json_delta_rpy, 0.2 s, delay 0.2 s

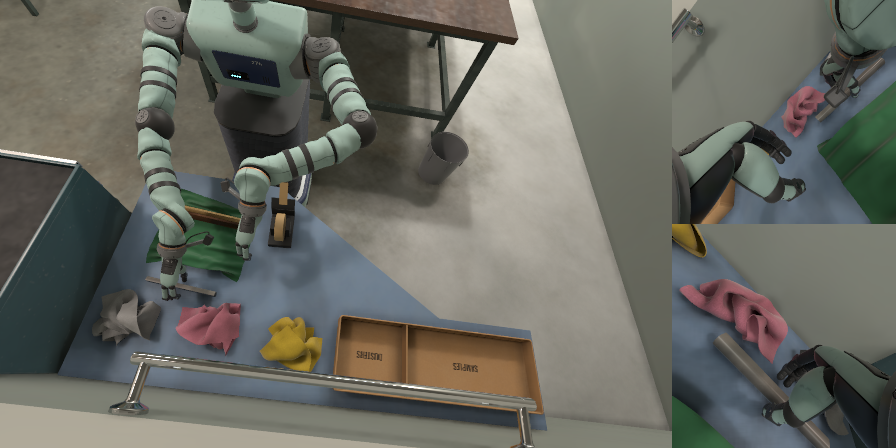R 799 -52 17, 14 -1 -99, 99 -8 14, 33, tips 12 17 104, 18 62 105, 3 62 105. L 687 117 105, 6 0 -100, -100 0 -6, 31, tips 12 -17 104, 18 -61 105, 3 -61 105. Base. Camera 961 297 875, -44 5 -90, -12 99 11

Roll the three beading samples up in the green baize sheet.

{"right": {"grip": 0.42}}
